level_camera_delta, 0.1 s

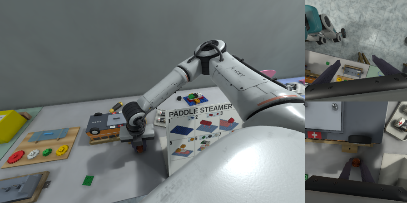R -61 515 218, 0 100 0, 99 0 11, 31. L -463 227 -165, 0 100 0, -84 0 -55, 128. Base. Head -33 43. Camera 531, 0 68 73, 100 0 0

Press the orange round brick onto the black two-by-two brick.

R500500500500500500469 B500500500 E500500
